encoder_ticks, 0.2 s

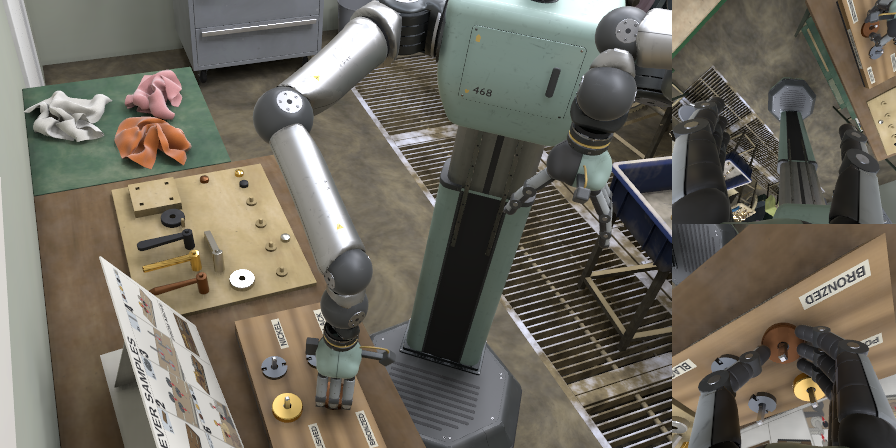R joints 83 24 -110 74 -66 0 128, 584 -172 68, 0 0 -100, 97 22 0, 30, tips 0 -25 144, 23 21 146, 0 23 146, -23 22 146. L joints 128 33 -96 125 -83 35 -88, 393 118 428, 0 0 -100, 0 -100 0, 126, tips 0 76 145, 23 -74 147, 0 -74 147, -23 -74 147. Torso joints 880. Base. Camera 1307 -10 1160, -71 -18 -68, -31 95 6
2993,2324,792,2891,1300,2046,3505,30,0,-25,144,23,21,146,0,23,146,-23,22,146,3510,2424,952,3473,1100,2444,1052,126,0,76,145,23,-74,147,0,-74,147,-23,-74,147,880,0,0,2048

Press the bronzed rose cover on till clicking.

2992,2327,792,2895,1300,2045,3505,31,0,-26,144,23,25,146,0,26,146,-23,26,146,3511,2423,952,3471,1099,2445,1050,126,0,76,145,23,-74,147,0,-74,147,-23,-74,147,880,0,0,2048
